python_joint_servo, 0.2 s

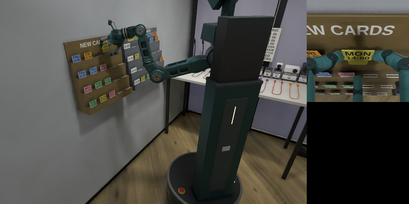R joints -73 65 102 8 -87 132, 307 592 1143, 57 59 -57, 42 -81 -41, 55, tips 0 -36 152, 32 18 152, -30 17 152. Torso joints 480. Base. Camera -864 528 1367, 87 -16 -46, -19 -98 -1
arm.servo_j([-1.266, 1.126, 1.784, 0.134, -1.513, 2.306])
arm.gripper.move(0.055)
arm.move_thumb(0.000, -0.036, 0.152)
arm.move_index(0.032, 0.018, 0.152)
arm.move_middle(-0.030, 0.017, 0.152)
torso.move(0.480)
base.move(0.000, 0.000, 0.000)

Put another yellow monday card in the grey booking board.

arm.servo_j([-1.167, 1.025, 1.953, 0.230, -1.587, 2.300])
arm.gripper.move(0.040)
arm.move_thumb(0.000, -0.034, 0.152)
arm.move_index(0.029, 0.017, 0.152)
